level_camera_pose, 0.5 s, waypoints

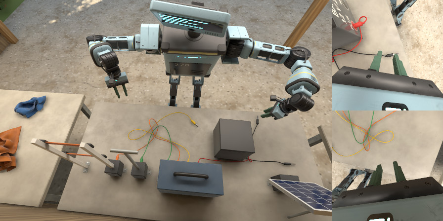R -266 767 555, 11 94 -33, -94 0 -34, 31. L 550 858 473, -29 93 23, 64 1 77, 31. Base. Camera 997, -2 86 50, 100 2 0
R434692389511594467406500466031 L637715368471593523564501577031 B500500500

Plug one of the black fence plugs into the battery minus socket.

R433692389512594467406500466031 L641723368489593535596500528031
